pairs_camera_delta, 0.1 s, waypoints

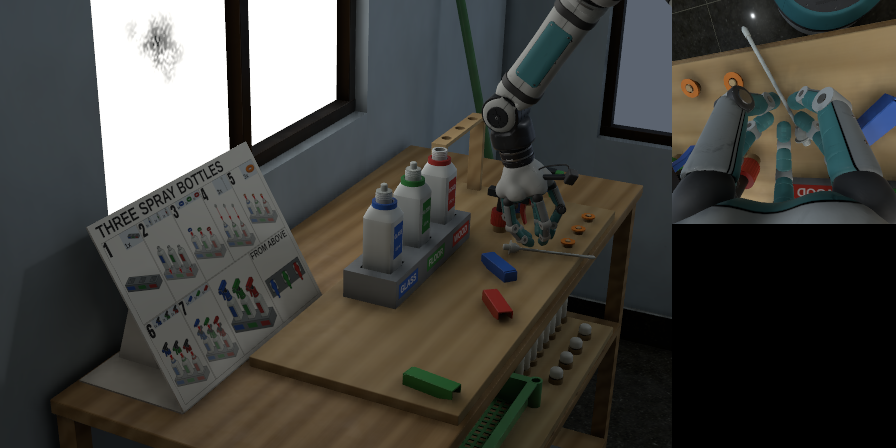R 373 20 2031, 28 89 36, -96 26 13, 25, tips 0 -21 147, 19 -6 146, 12 16 146, -12 16 147, -19 -6 147. Base. Camera 882, 1 -92 -40

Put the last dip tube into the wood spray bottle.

position x=-15 y=-5 z=-2 rotation rx=-1.7 ry=-11.0 rz=+1.4 grip=+14 thumb thumb_x=+0 thumb_y=-7 thumb_z=+0 index index_x=+7 index_y=-3 index_z=+0 middle middle_x=+4 middle_y=+6 middle_z=+0 ring ring_x=-4 ring_y=+5 ring_z=+0 little little_x=-7 little_y=-2 little_z=+0 | base forward=+0 left=+0 turn_left=+0.0
